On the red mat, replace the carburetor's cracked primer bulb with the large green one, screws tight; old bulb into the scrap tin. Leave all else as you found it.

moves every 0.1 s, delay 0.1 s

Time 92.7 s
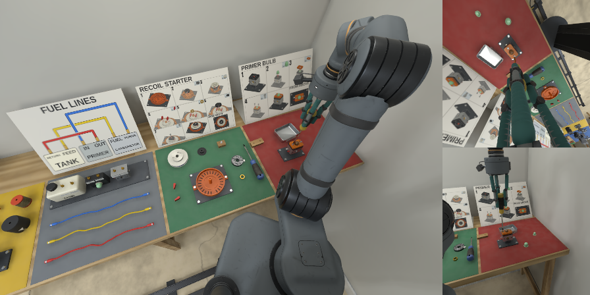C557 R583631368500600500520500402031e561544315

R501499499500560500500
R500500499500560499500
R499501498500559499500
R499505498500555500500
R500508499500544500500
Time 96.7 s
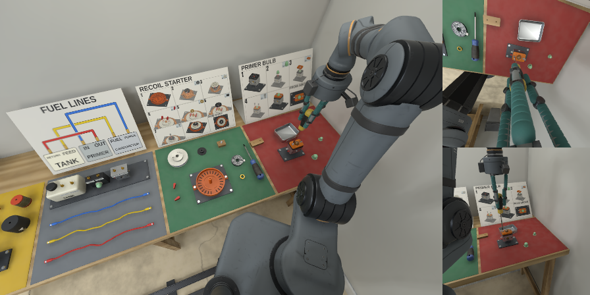C557 R581630368500600501546500589031e569543312

R501500501500560500500
R500500501500560500500
R501500501500560500500
R502500501500560500500
R502499501500560500500
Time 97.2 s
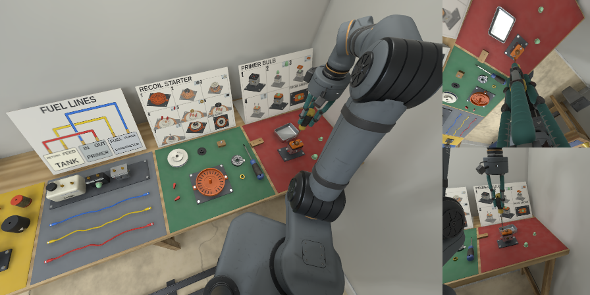C557 R582631368500600500600500498031e565543314

R501499500500560499500
R501500500500560499500
R501500500500560499500
R501500499500560500500
R502500499500560500500
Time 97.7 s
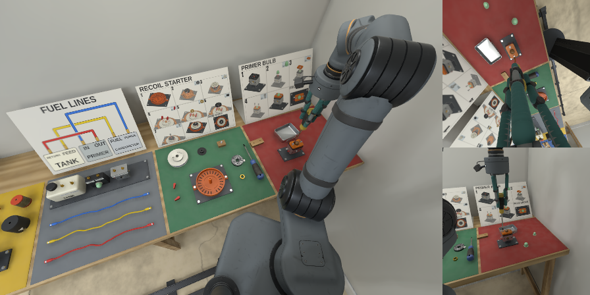C557 R582630368500600500541500409031e562544315

R501500498500560499500
R500500498500559499500
R500499498500560499500
R500500499500559500500
R500505499500555500500
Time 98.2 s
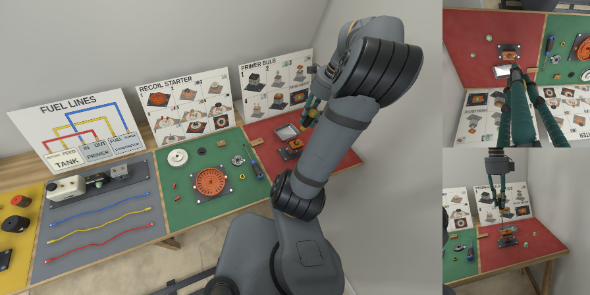C557 R583631367500600500428500430031e559545316

R499509499500544499500
R499506499500509499500
R500502500500472500500
R501502501499450501500
R501502502499442501500
